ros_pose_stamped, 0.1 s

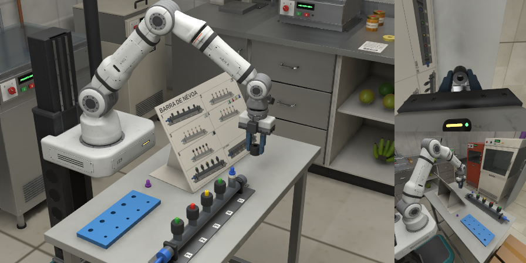R 616 134 95, -1 0 -100, 100 5 -1, 34. Camera 1303 -1326 987, -47 75 -46, 85 53 -1
pose: {position: {x: 0.6157, y: 0.1345, z: 0.0951}, orientation: {x: -0.688, y: -0.726, z: 0.004, w: 0.004}}
gripper: {position: 0.0343}

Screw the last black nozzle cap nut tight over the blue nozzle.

pose: {position: {x: 0.6193, y: 0.0826, z: 0.1116}, orientation: {x: -0.548, y: -0.837, z: 0.004, w: 0.003}}
gripper: {position: 0.0245}
